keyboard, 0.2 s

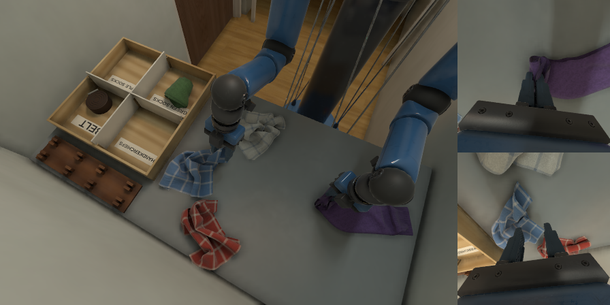R -47 615 252, -13 97 -20, 82 -1 -57, 39. L 278 682 138, -12 98 13, 65 18 -74, 8. Base. Camera 731, -4 93 37, 100 4 0

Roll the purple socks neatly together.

L> d4 r3 s6 i5 j4 x3
